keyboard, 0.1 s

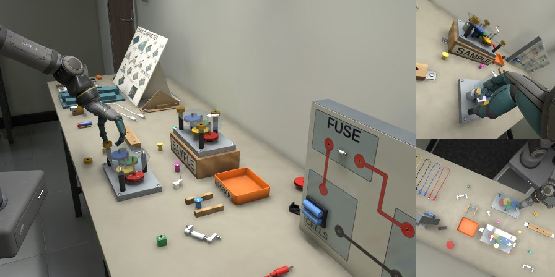R -268 433 997, 0 100 -1, 94 0 -35, 29, tips 12 18 105, 18 59 105, 3 61 105. Base. Camera 1321, 0 40 92, 100 1 0

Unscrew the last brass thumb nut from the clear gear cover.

> a6 s4 x1
